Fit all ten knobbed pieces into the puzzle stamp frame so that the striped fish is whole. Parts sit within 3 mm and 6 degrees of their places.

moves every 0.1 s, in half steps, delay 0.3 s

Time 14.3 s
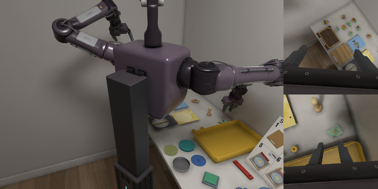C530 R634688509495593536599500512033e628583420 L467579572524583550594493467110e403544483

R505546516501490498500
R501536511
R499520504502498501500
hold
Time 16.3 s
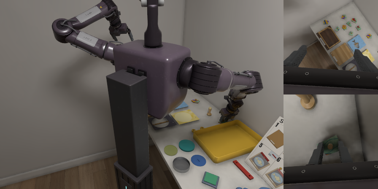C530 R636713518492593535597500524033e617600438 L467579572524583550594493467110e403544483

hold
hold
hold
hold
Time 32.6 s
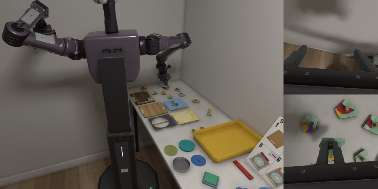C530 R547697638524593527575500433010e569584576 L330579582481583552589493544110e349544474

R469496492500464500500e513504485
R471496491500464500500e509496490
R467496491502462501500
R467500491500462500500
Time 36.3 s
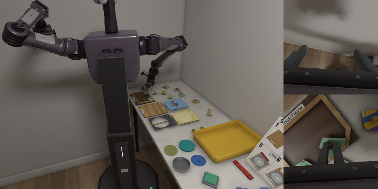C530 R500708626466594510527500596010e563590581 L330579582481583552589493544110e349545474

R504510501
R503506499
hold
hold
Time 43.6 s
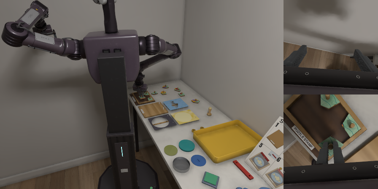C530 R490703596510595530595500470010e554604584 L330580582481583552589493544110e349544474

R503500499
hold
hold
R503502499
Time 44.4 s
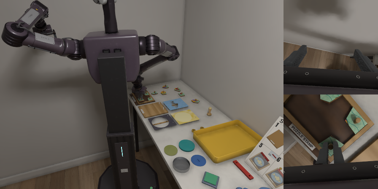C530 R489708596510595529594500467010e551608584 L330579582481583552589493544110e349545474

R500510494
R499504496
hold
hold
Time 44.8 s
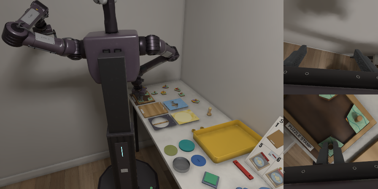C530 R489711595510595529594500467010e550609584 L330579582481583552589493544110e349545474

hold
R501502496500500500512
hold
hold
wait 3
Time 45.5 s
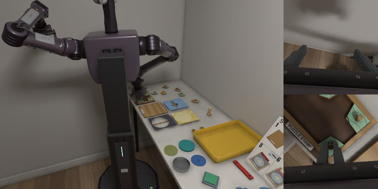C530 R489711595510595530594500467010e550609584 L330579582481583552589493544110e349544474

R501486498
R502464494
R513446498500496500500
R534440505502486501500
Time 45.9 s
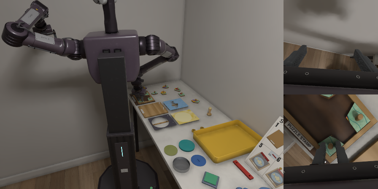C530 R489711595510595529594500467022e550610584 L330579582481583552589493544110e349545474

R560448511502480501500
R585466517500478500500
R598484521500476500503e593434421
R602494522502474501500e582438409
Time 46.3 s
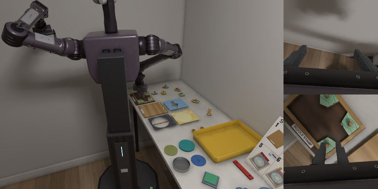C530 R496699596507595531597500475022e561601580 L330580582481583552589493544110e349545474

R600498522502474501504e570452401
R600498524503476499500
R600498522503474499505
R600500522502474501500
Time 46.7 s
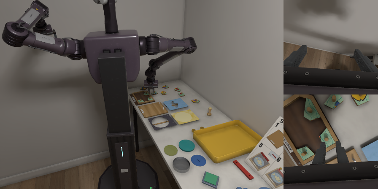C530 R515697600502595532600500491022e576590566 L331579582481583553589493544110e349545474

R600500522502474501500
R600498524503476499500
R600498524503476499504
R600500522502474501500
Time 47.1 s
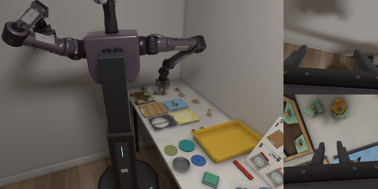C530 R537697605496594533599500510027e585583546 L330579582481583552589493544110e349544474

R600500522500476500500
R598500521500476500500
R592504521502476501500
R582512520502480501500
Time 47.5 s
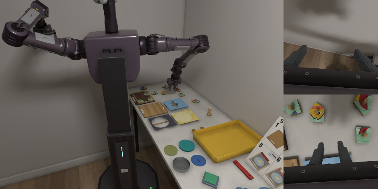C530 R562697611489594533595500531031e587580536 L331579582481583552589493544110e349544474

R560522522503484499500
R536530520501488498500
R515528511500494500500
R504512506500498500500
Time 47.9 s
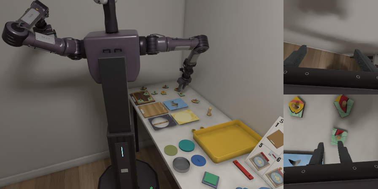C530 R579699616484594532590500544031e587581538 L331579582481583552589493544110e349544474

hold
hold
hold
hold
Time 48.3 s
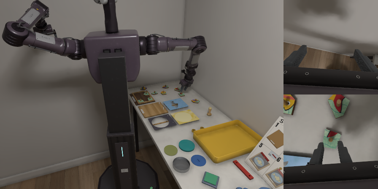C530 R582704618483594531587500549031e585584544 L331579582481583552589493544110e349544474

R496522507
R491544514e485516546
R489544513
R493528510
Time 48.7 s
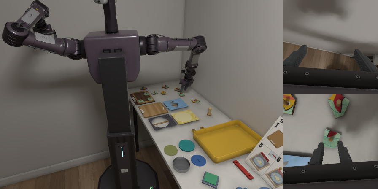C530 R582705619483594531588500548031e585585546 L331579582481583553589493544110e349544474

R496514501
R499502497
hold
R499498497500500500469
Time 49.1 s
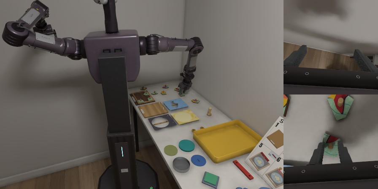C530 R581713621483594530587500548031e582588553 L331579582481583552589493544110e349544474

hold
hold
hold
hold
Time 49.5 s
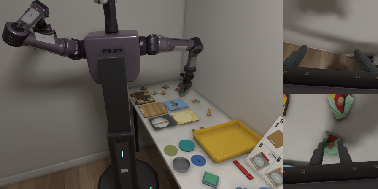C530 R581713621483594531588500548031e582588553 L331579582481583552589493544110e349544474

hold
hold
hold
hold
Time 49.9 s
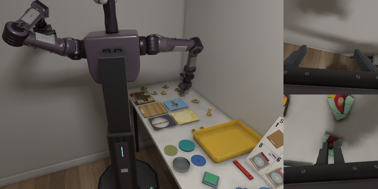C530 R581713621483594531587500548010e582588553 L331579582481583552589493544110e349544474

hold
R494466500502510501500
R484436499502520501500
R462430500500528500500
R436438502500532500500
R418458505500536500500
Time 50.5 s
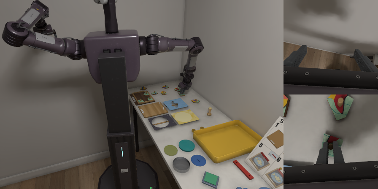C530 R580708622484593532590500544010e584584548 L331579582481583552589493544110e349544474

R410478507500536500500
R405492507498536499500
R403498507500536500500
R404500505500536500500
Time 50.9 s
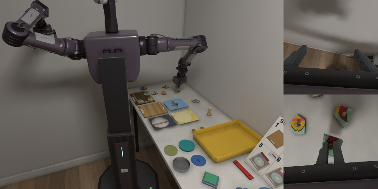C530 R568697622492593535597500523010e586582543 L331579581481583553589493544110e349544474

R405500503500536500500e470514572
R405500503500538500500e463516581
R406498505500538500500e451522585
R405498503500538500500e443528585
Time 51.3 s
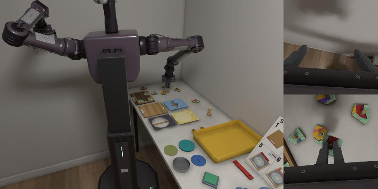C530 R547696624502593535600500495010e583585552 L331579582481583552589493544110e349544474

R406498505500538500500e431532585
R406500503499538502500e419534581
R405500503500538500500e412536577
R405500501500536500500e402534569
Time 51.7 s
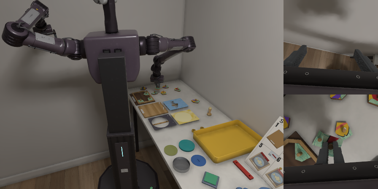C530 R523696626513593533593500464010e569591575 L330579582481583552589493544110e349544474

R405500503500536500500
R407506501500538500500e386526554
R410514500500538500500e382508548
R426526501502532501500e387498537
